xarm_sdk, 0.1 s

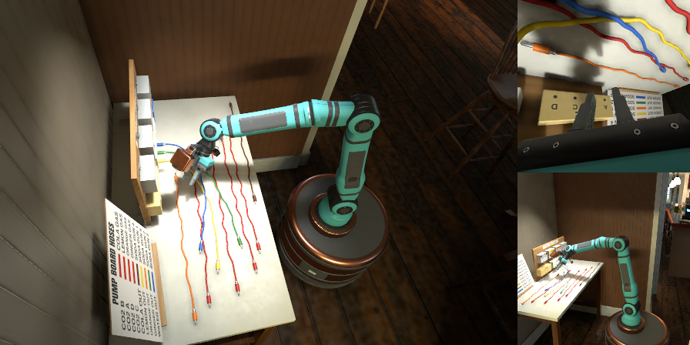R 810 -101 119, 52 39 -76, -61 79 -1, 28. Camera 907 649 1229, -28 -52 -81, -94 31 12
arm.set_servo_cartesian([809.9, -101.2, 119.0, -179.3, 40.8, -142.1])
arm.set_gripper_position(215)

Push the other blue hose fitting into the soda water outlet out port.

arm.set_servo_cartesian([810.6, -32.4, 110.9, -179.7, 37.7, -131.8])
